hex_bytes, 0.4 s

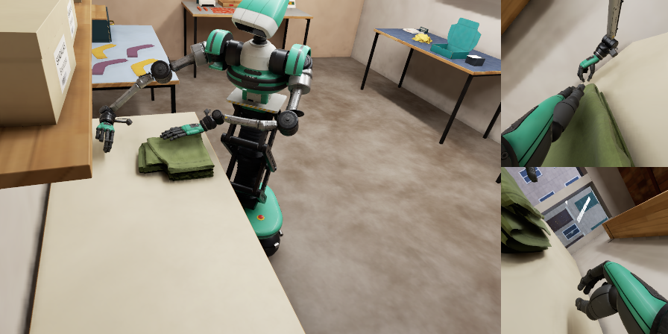R -565 897 1384, -1 71 -71, 39 -65 -66, 13, tips 15 33 124, 23 61 126, 7 61 125, -10 40 66, -21 39 60. L -251 900 1481, -39 91 -16, 85 42 33, 29, tips 56 -104 74, 27 -143 97, 4 -153 103, -18 -144 97, -40 -123 85. Base. Camera 1748, 5 56 83, 100 -9 0

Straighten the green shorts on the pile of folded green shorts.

800800800800800800DD78008008008008008008008008008008008008008008008BF8488C481C7FF82AB24800800800800800800800800800800800800800800800800800800
